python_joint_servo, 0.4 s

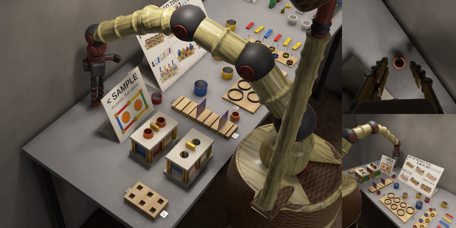R joints -11 45 21 58 7 52 -54, 783 170 66, 5 10 -99, 87 -49 -1, 54. Torso joints 254. Base. Camera -300 985 1398, 44 -52 -74, -75 -66 2
arm.servo_j([-0.187, 0.787, 0.373, 1.006, 0.120, 0.904, -0.937])
arm.gripper.move(0.054)
torso.move(0.254)
base.move(0.000, 0.000, 0.000)

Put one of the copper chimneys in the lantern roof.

arm.servo_j([-0.187, 0.820, 0.386, 0.996, 0.124, 0.866, -0.943])
